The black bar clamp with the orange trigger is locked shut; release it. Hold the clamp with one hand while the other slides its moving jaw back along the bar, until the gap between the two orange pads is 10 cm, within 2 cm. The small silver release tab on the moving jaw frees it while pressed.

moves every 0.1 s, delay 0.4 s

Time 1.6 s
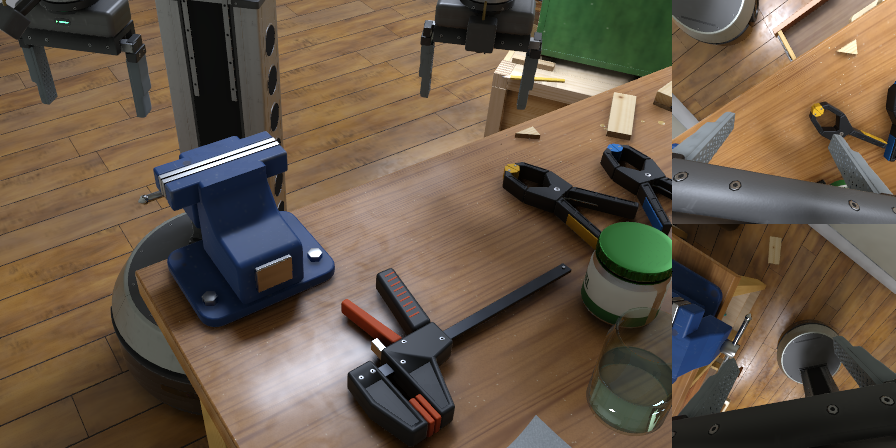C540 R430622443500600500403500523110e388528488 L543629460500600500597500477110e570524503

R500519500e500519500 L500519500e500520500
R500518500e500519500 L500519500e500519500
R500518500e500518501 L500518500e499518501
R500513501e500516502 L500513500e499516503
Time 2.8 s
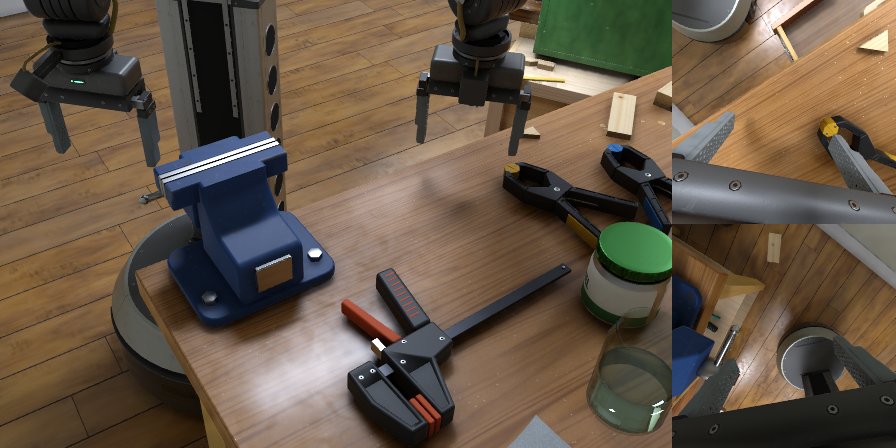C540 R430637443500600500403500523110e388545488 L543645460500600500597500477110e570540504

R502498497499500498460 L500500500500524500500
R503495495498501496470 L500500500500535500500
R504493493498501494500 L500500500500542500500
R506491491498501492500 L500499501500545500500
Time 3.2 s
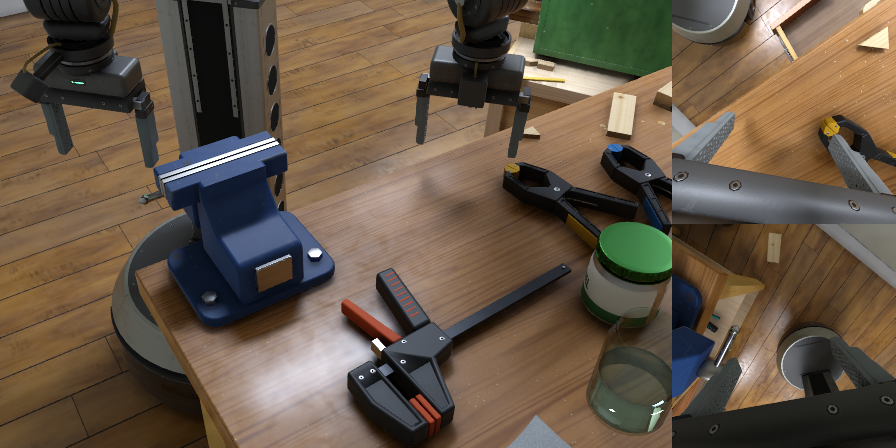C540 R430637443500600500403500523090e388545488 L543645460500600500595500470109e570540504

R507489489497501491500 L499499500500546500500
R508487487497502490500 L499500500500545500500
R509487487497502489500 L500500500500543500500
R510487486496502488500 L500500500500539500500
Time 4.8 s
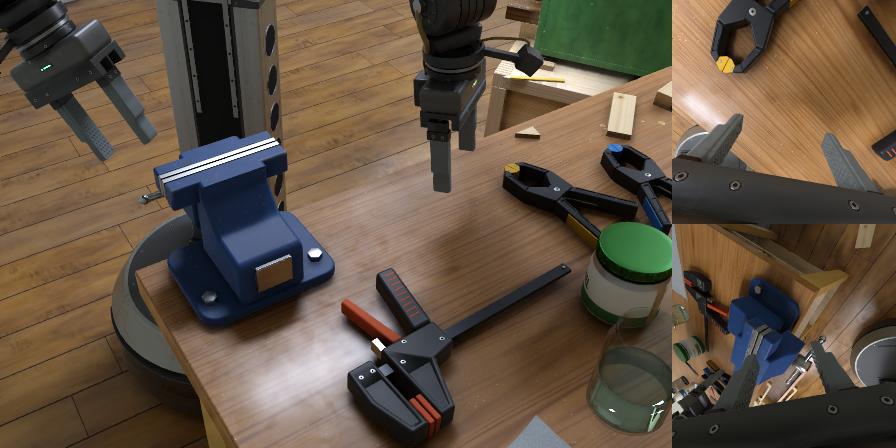C540 R444620423553583482421556526060e365548484 L535641438512599488453495412092e550531486

R508494487497501488500e493511497 L476498446496517495500e475518473
R507494488497501489500e493512497 L477500450495517494500e474517476
R506495490497501490500 L480502455495516494500e474512480
R505496492497502492500 L485503463495516494500e478510484
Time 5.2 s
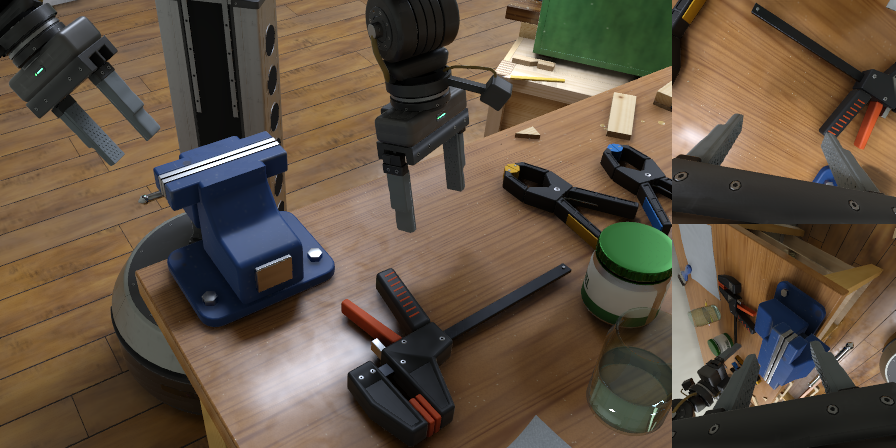C540 R448616418564573476432569525060e361552483 L526639415516596479432495426092e540536474

R504497494498501494500 L488502472495515495500e487510489
R503498497 L493502482496511496500e495509494
R502499498499500498500 L497501490498507498500e499506497
L499500495e501503499
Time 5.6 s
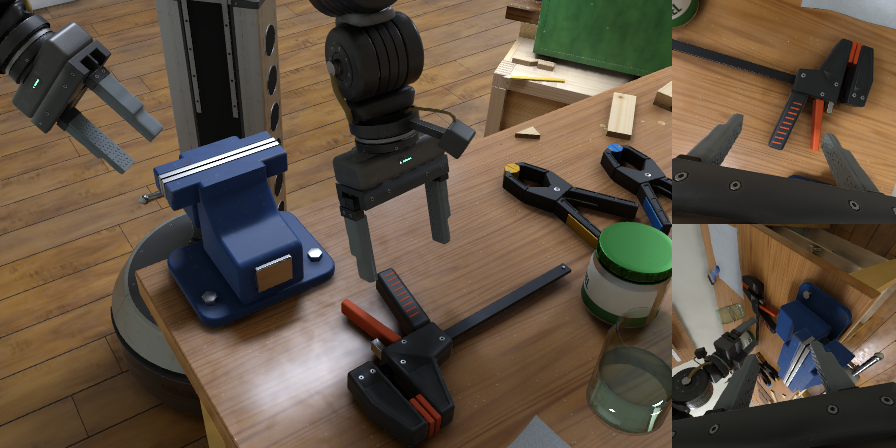C540 R450614413573562472443578523060e359557482 L517640396518594470417498445092e529542464

L500500499
hold
hold
L501504499
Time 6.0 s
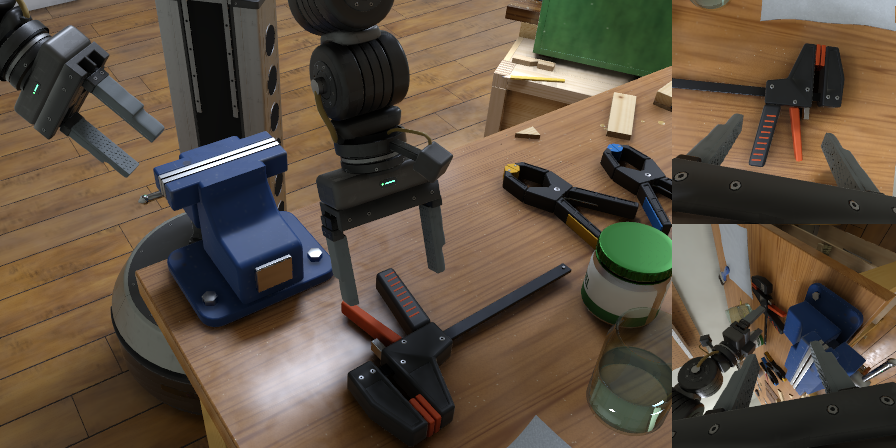C540 R451614412576559471445581522060e358559481 L515640391518592465411500455092e528545462

L502511496
L504521492
L505528488
L505529488
L504522491
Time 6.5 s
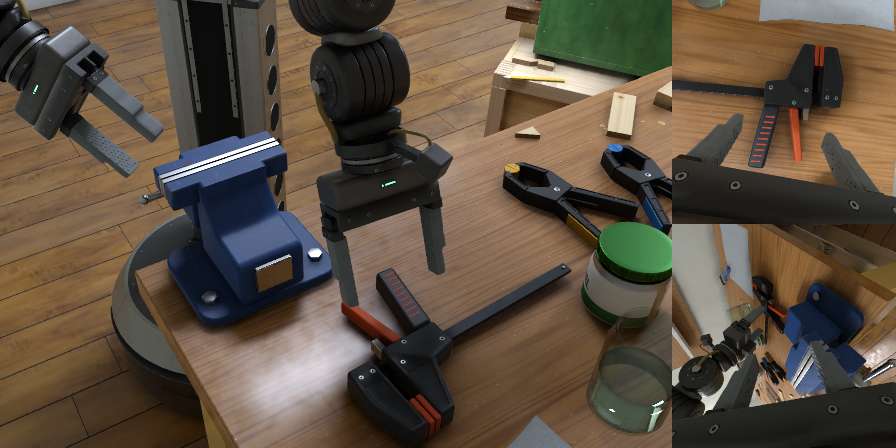C540 R451614412576559471446581522060e358559481 L516642390518592465411500455092e528546462

L503512496
L501505499499501500460
L500501500499501500460
L500501500500500500460
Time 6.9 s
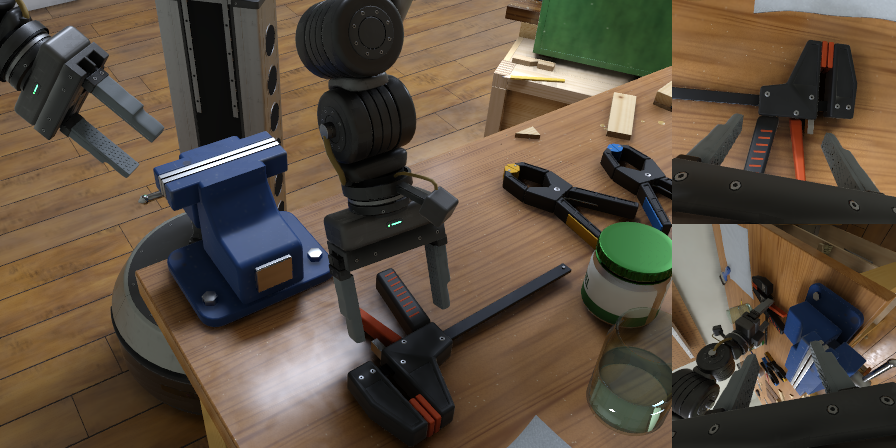C540 R451614412576559471445581522060e358559481 L518653386518592465411500454092e525554458

L500501500500500500460
L500501500500500500490
L500501500500500500490
L500501500500500500490
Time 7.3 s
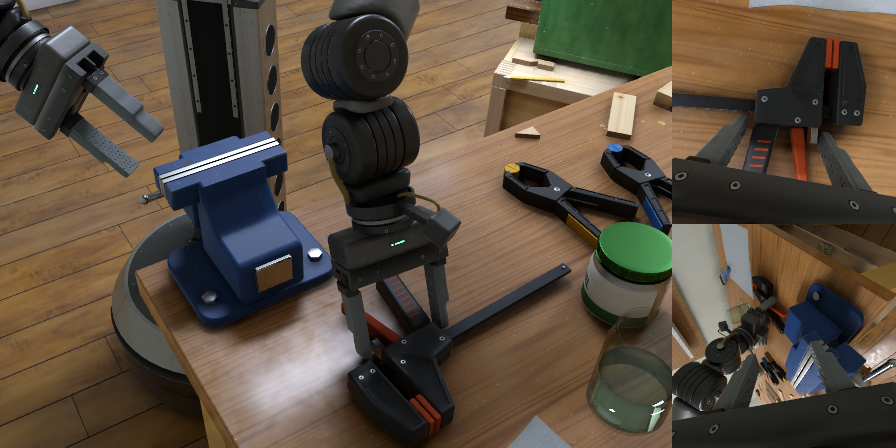C540 R451614412576559471445581522060e358559481 L518655385518592464411500455069e525556457

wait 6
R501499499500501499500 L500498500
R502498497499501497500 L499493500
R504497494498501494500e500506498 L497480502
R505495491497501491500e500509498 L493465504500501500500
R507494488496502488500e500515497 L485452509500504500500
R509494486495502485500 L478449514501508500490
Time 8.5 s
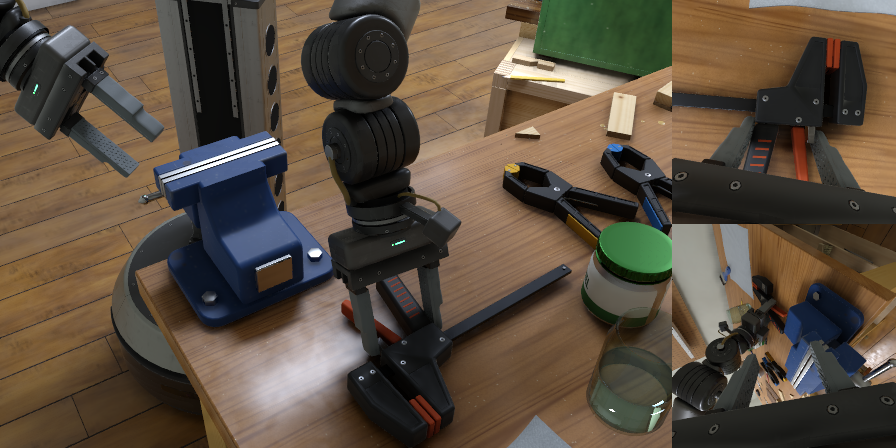C540 R452614412576558471446581523060e358560481 L518655385518592464411500455066e525555458

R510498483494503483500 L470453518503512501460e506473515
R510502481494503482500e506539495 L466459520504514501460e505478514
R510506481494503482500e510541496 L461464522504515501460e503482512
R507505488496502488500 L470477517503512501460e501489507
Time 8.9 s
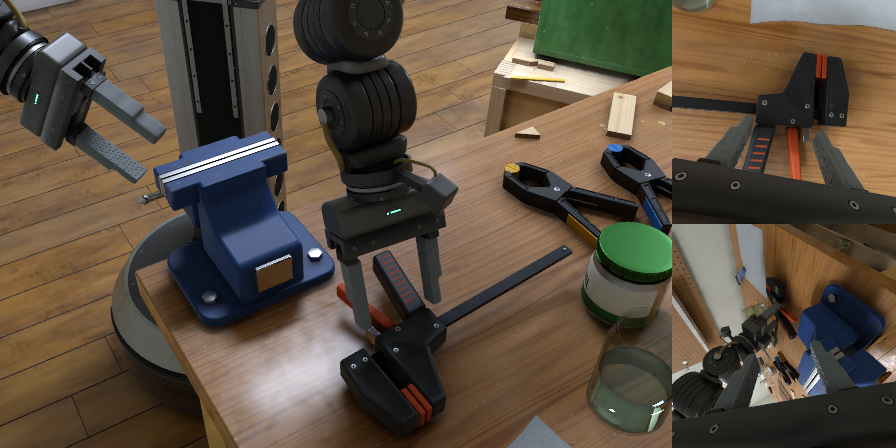C540 R454612407583546467459589520060e358566480 L514640387516592464409500459071e526543462

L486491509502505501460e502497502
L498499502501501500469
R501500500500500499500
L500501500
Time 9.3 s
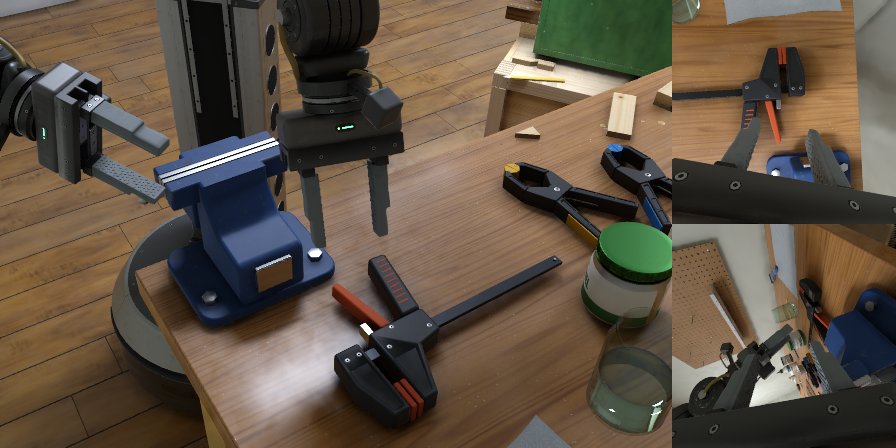C540 R459613400590522461482597514060e361581478 L500623395508594466403500477038e527536467

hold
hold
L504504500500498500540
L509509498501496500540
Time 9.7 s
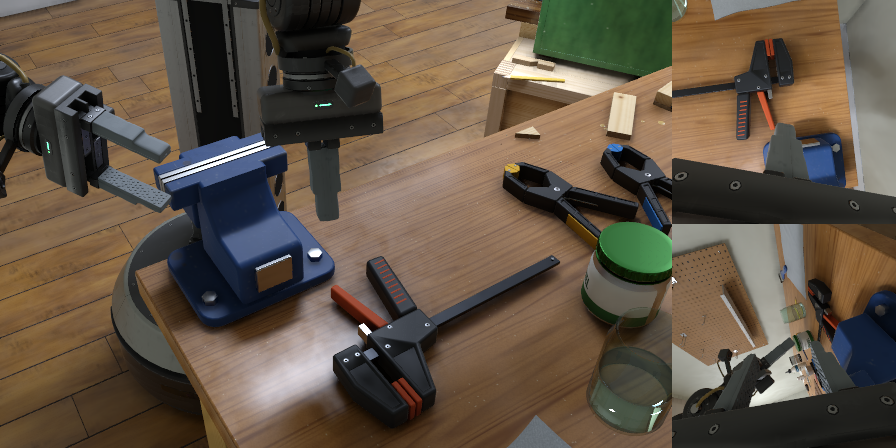C540 R459613400590519461485598513060e361582478 L498622396507594467402500480000e527536467

L518519496502493501540
L524527495503490501540
L527532495503489501540
L526531495503489501540
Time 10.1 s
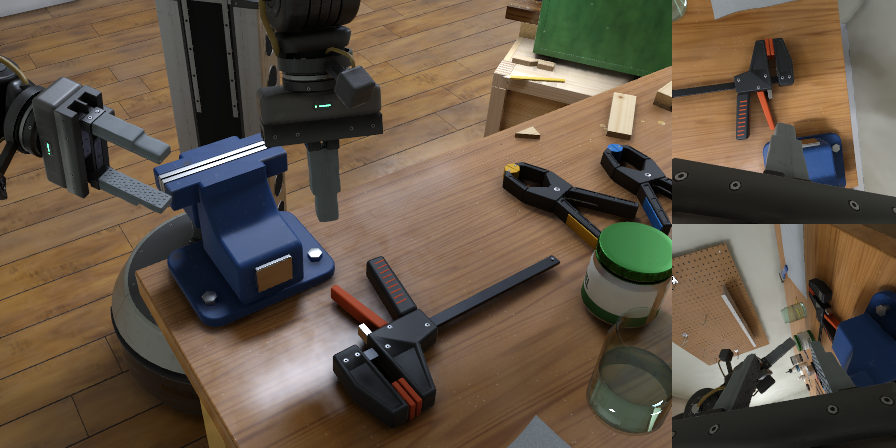C540 R459613400590519461485598513060e361582478 L499623397508594467403500478000e527537466

L519524497502491501540
L511515499501494500527
L504506500501497500500
L501501500
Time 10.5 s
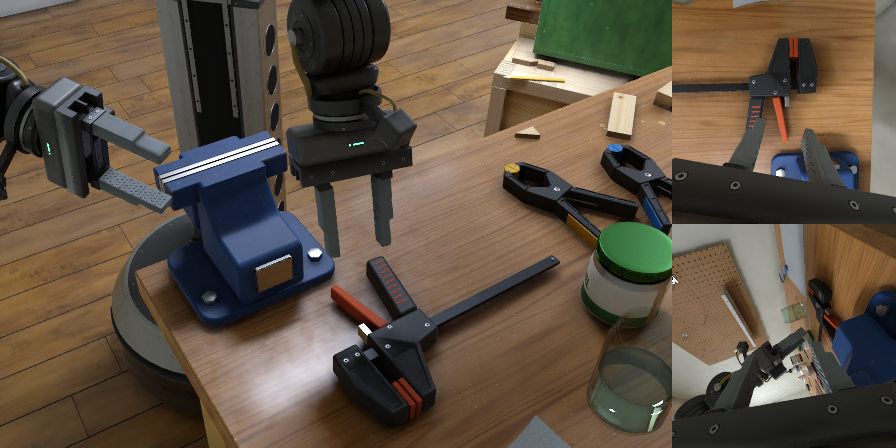C540 R459613400590519461485598513060e361582478 L509634394510595472406500465058e530544463

L500500500500500500500
hold
hold
L500504499
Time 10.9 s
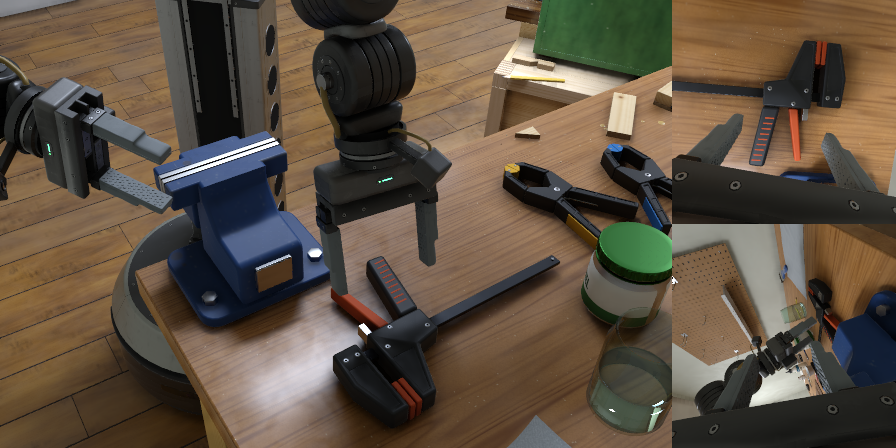C540 R459613400590519461485598513060e361582478 L513640394512596475410500457092e529547462

L501510497
L503521495
L504530492
L503529492
